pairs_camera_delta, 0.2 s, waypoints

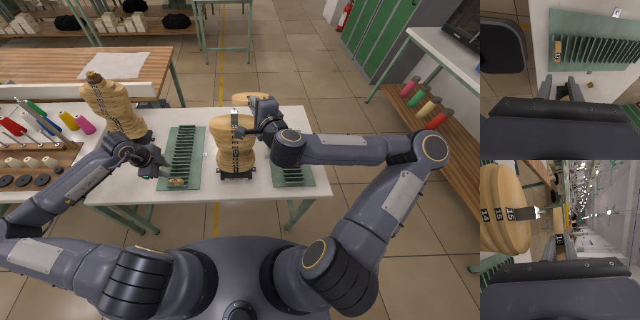R 41 -174 577, -29 -67 69, -1 -71 -70, 16. L -285 40 732, 24 35 91, -6 -92 38, 31. Base. Camera 789, 0 -56 -83

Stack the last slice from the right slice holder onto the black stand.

R: position x=-37 y=+12 z=+1 rotation rx=+8.2 ry=-0.3 rz=+0.3 grip=-16 | L: position x=-22 y=+15 z=+40 rotation rx=-8.0 ry=+1.2 rz=+0.9 | base forward=+0 left=+0 turn_left=+0.0
